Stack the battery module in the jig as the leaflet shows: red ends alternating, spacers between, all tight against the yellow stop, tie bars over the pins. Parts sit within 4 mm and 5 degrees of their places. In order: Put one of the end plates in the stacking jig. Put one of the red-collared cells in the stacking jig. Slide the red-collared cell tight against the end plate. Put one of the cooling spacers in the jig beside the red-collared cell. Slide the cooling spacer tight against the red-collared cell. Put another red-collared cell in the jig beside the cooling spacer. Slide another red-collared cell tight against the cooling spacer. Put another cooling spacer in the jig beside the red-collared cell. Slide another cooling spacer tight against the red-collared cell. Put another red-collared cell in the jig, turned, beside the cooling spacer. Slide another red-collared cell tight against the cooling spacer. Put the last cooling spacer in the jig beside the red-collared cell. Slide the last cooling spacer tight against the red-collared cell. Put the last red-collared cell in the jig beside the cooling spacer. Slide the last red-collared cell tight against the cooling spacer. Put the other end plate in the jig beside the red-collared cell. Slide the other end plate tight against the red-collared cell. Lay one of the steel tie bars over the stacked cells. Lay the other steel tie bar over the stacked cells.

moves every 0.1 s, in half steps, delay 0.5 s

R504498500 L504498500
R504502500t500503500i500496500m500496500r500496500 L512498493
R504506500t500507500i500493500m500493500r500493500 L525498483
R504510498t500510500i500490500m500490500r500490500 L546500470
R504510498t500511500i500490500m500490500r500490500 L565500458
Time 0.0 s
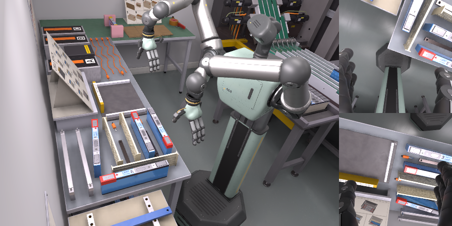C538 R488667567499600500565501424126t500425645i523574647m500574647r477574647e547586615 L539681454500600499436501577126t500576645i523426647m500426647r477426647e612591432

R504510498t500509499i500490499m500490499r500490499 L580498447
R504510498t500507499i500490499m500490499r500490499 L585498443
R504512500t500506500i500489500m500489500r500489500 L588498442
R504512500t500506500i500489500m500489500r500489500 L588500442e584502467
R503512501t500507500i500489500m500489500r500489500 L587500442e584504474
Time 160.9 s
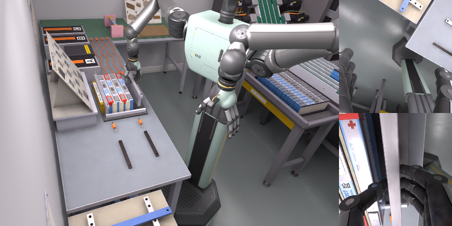C538 R467725610502600501592497540013t500481644i523513646m500513647r477512646e500605654 L558642425500600499425501566126t500576645i523426647m500426647r477426647e632557428

R499512498
R499514498
R502514499
R504514500
R504514500
R502512499
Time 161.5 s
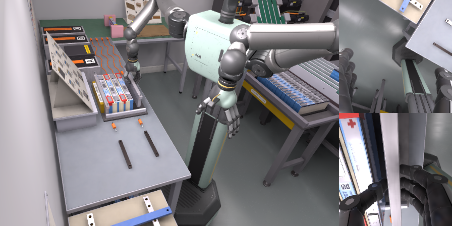C538 R467727610503600503591496541013t500481644i523513646m500513647r477512646e496606652 L558642425500600499425501566126t500576645i523426647m500426647r477426647e632557428

R502504499
R502496499
hold
hold
R504500500t500517493i500491496m500490496r500489495
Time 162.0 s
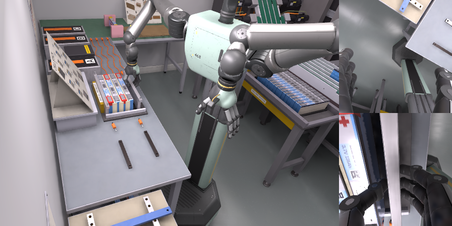C538 R467733610503600503591496541013t500481644i523513646m500513647r477512646e492608651 L558642425500600499425501566126t500576645i523426647m500426647r477426647e632557428

Rt500499500i500499500m500499500r500499500
Ri500501500m500501500r500501500e506508504
hold
R503500501499500503500t500501500i500501500m500501500r500501500
R504496500t500500499i500501500m500501500r500501500
R504480500497500503500t500496500i500506500m500505500r500505500
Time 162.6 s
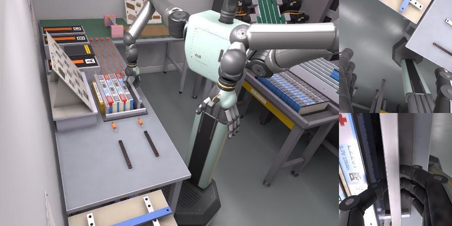C538 R466734609503600503591496541015t500480644i523513646m500513647r477512646e492608651 L558642425500600499425501566126t500576645i523426647m500426647r477426647e632557428

R505464502497502503500t500495500i500507500m500508500r500508500
R514464514494520502500t500495500
R525474524494540500500t500498500r500505500
R533486534494554500500t500501500e570494517
R538496539496562500500e573496515
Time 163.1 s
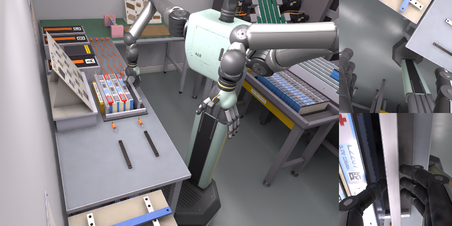C538 R466733609502600502591498541020t500478644i523516647m500515647r477515646e495608652 L558643425500600499425501566126t500576645i523426647m500426647r477426647e632556428

R538500540494564500500t500502500e552472506
R537502537494564500500e525450498
R530510531494564500500e501454493
R521518519494564502500e481464491
R508528510495564504500e468486491
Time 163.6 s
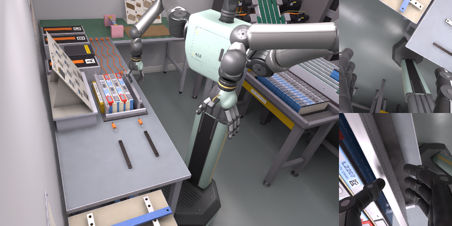C538 R473727616500600497600500504030t500475645i523522647m500522647r477522646e512605657 L558643425500600499425501566126t500576645i523426647m500426647r477426647e632557428

R499538503495564504500e478516498
R496540500495564504500e500538506
R495540498497562503500e513548510
R495548498497558503500
R491556495497550503500
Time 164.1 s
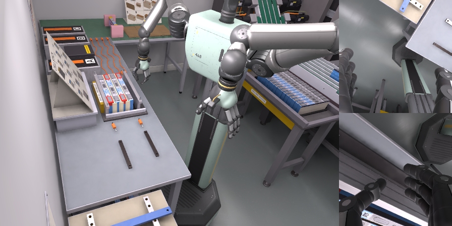C538 R479731622495600493584500446029t500476645i523522647m500522647r477522646e511595655 L558642425500600499425501566126t500576645i523426647m500426647r477426647e632556428

R482550492499528503500e497560503
R475536491501508502500e528570504
R474520489
R477506486
R476498488
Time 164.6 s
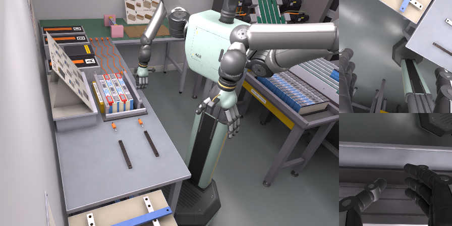C538 R477745622488599494543500410029t500476645i523522647m500522647r477522646e511609657 L558642425500600499425501566126t500576645i523426647m500426647r477426647e632557428

R470496486
R473496487
R476498488
R486498493
hold
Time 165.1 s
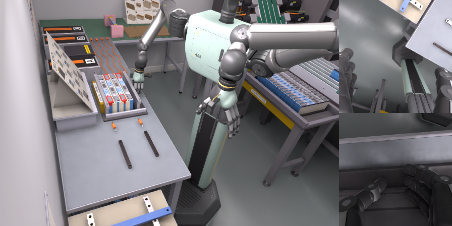C538 R470750619487599495540500408029t500476645i523522647m500522647r477522646e511619656 L558642425500600499425501566126t500576645i523426647m500426647r477426647e632557428

hold
hold
R510488502r500501501
R521476509
R526448511502502495500e530462509
